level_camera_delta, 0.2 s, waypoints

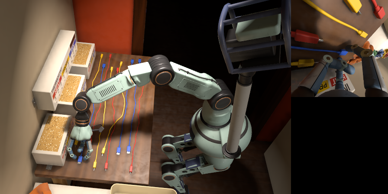R -207 1116 634, -4 86 -51, -7 -51 -86, 37, tips 0 28 103, 23 13 147, -23 13 147. Base. Camera 1129, 5 74 67, 100 -7 0

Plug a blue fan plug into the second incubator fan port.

R500502500500500500499t500500500i500500500m500500500 B500500500
